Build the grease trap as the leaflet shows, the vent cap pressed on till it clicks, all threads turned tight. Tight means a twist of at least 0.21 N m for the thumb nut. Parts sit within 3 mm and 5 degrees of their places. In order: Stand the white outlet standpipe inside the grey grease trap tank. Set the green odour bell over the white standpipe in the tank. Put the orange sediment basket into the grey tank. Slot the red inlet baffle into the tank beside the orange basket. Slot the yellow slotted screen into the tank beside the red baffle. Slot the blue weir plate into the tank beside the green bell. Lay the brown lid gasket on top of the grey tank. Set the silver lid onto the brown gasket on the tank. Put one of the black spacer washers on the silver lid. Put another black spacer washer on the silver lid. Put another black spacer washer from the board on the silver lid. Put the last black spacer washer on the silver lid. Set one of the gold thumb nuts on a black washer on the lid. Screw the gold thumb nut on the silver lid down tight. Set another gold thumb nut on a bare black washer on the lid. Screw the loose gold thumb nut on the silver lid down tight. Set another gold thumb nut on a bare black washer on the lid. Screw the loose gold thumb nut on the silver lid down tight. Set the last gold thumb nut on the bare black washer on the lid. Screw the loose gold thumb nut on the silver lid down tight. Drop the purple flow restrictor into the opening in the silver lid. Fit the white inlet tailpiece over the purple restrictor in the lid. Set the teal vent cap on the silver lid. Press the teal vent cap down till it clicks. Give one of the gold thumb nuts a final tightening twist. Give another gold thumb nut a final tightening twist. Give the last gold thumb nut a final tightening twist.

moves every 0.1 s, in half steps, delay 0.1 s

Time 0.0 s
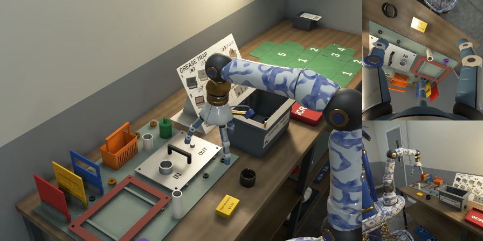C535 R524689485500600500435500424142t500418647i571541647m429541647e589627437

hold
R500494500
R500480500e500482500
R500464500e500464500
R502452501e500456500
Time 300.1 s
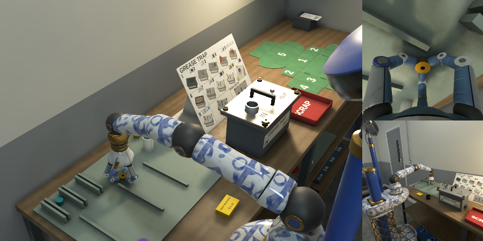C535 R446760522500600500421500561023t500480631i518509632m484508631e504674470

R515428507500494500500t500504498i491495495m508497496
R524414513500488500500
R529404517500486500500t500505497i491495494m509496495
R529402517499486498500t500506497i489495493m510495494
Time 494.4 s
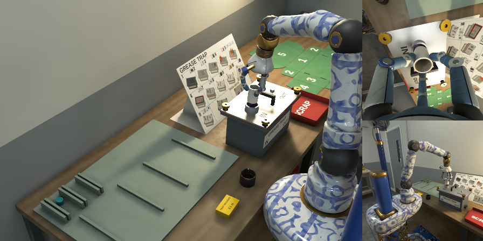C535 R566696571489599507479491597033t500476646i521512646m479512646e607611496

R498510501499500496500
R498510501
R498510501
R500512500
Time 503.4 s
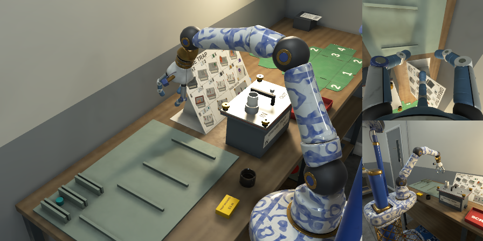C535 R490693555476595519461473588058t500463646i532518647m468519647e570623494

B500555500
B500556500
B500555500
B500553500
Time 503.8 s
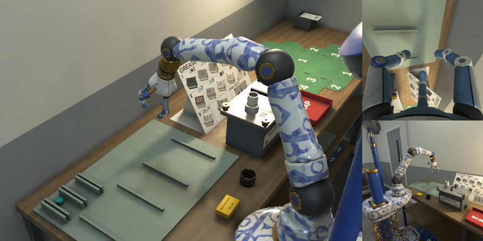C535 R476693536476595519461473588058t500463646i532518647m468519647e556623476

B500553500
B500550500
B500547500
B500542500
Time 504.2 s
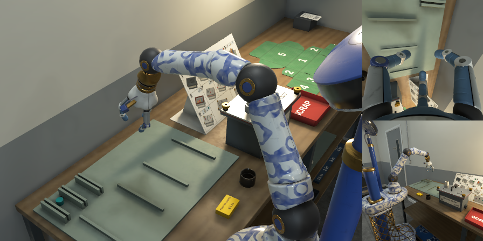C535 R462693518476595519461473588058t500463646i532518647m468519647e542623457

B500537500
B500533500
B500527500
B500521500
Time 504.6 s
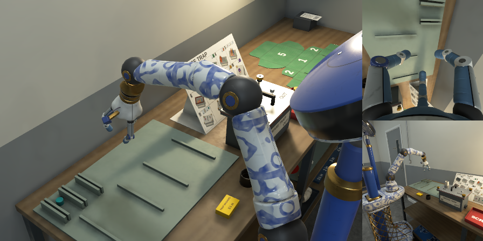C535 R452693505476595519461473588058t500463646i532518647m468519647e531623444

B500513500
B500507500
hold
hold
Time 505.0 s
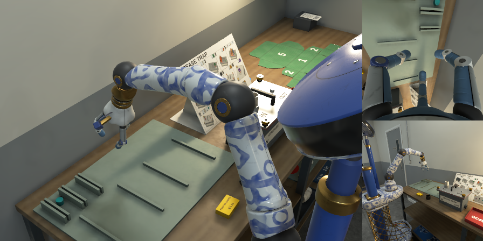C535 R448693500476595519461473588058t500463646i532518647m468519647e527623439

hold
hold
R496500501
R474500501503498500500
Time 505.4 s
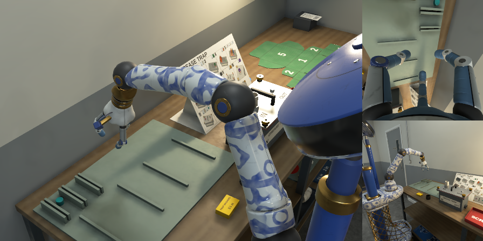C535 R448693500476595519461473588058t500463646i532518647m468519647e527623439

R447500501505494504500
R418504501508492504500
R401510501509490506500
R397528503510490508500
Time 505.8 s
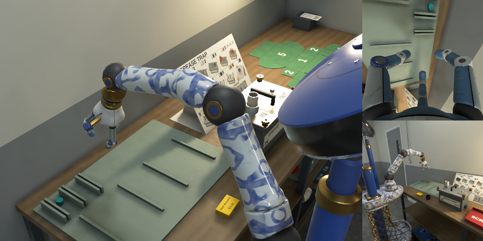C535 R437693500473594521459469586058t500463646i532518647m468519647e521627442

R402546503510490508500
R416566502509492506500
R425580504509492506500
R430586505509492506500
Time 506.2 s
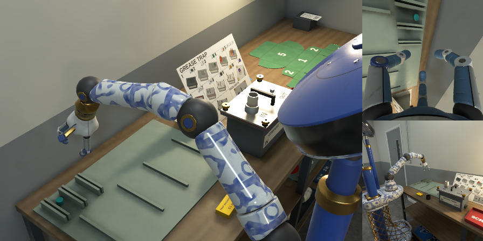C535 R416703501468592524454463581058t500463646i532518647m468519647e507639445

R430588505509494506500
R432588504509494506500
R432590504508494504500
R433588505508494504500
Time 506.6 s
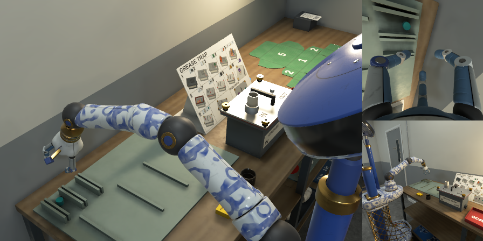C535 R401722502464589528451457576058t500463646i532518647m468519647e495654446

R436586506506494505500
R456574504505496504500
R478560503
R492532503
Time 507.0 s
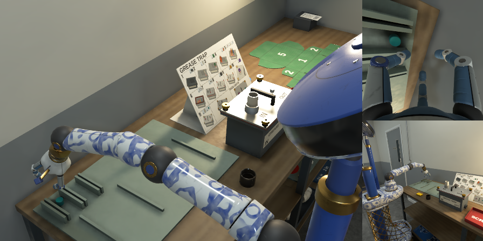C535 R389740503461587530449453572058t500463646i532518647m468519647e484676445

hold
R500500500501500502500
hold
hold
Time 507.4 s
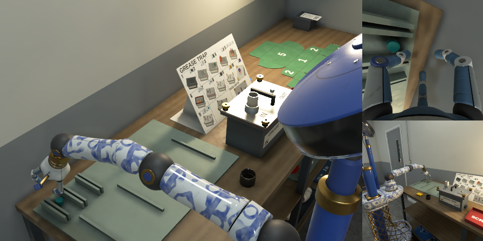C535 R388744503461587530450452572058t500463646i532518647m468519647e483679445

hold
R503502498
R507506495
R508506494
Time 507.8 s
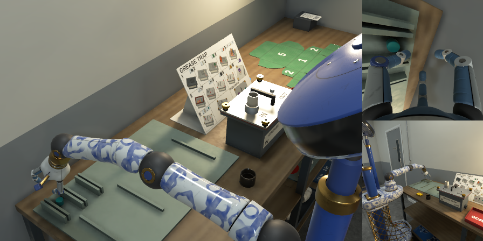C535 R388744503460587531450452572058t500463646i532518647m468519647e484678445

R507504493
R509506491500498500500
R507506493
R507506495
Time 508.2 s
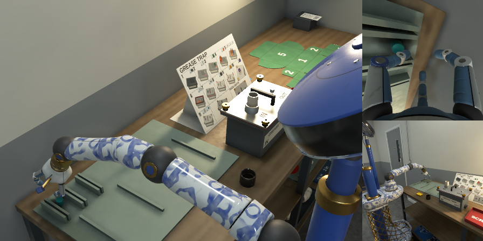C535 R390746501460587530449452571058t500463646i532518647m468519647e485673446

R504506495
R504508495
R502508499
R502508499
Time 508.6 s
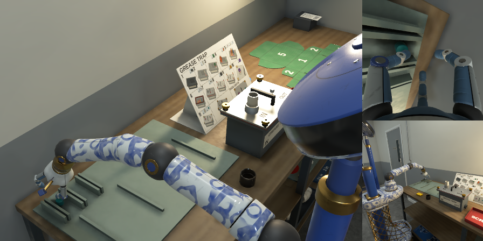C535 R391747500460587530449452571058t500463646i532518647m468519647e486671446

R500510500
R500510500
R500498500
Rt500497501
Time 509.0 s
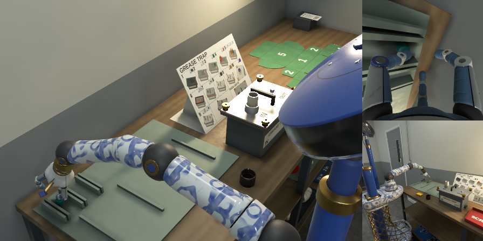C535 R391749500460587530449452571056t500465646i532518647m468519647e486672446

hold
hold
hold
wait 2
R499504498
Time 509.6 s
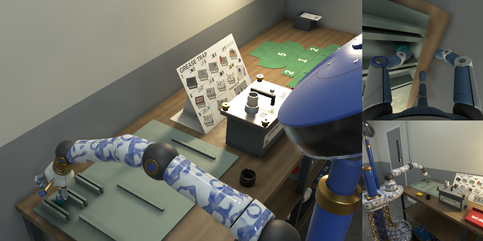C535 R391748500460587530449452571058t500463646i532518647m468519647e486672446

R499508498500502500500
R497508500t500498501
R500506497
R514504488t500495502
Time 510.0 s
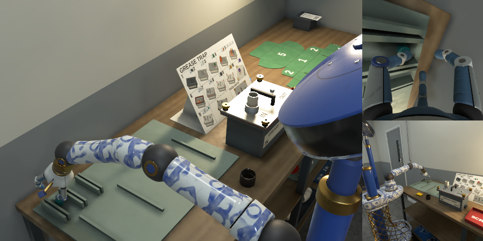C535 R391749500460587530450452572056t500466646i532518647m468519647e485672446

R529504479
R538504474t500493502
R538504471t500492502
R538504471t500491502
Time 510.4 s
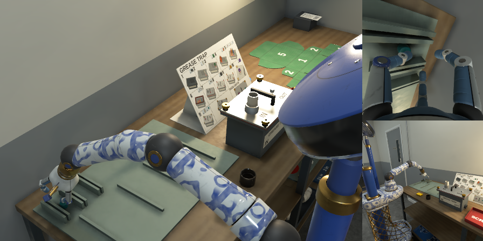C535 R396749495460586531450451572055t500467646i532518647m468519647e488663445

R538506471t500490502
R538506471t500490501
R537506472t500489501
R531506478t500489501
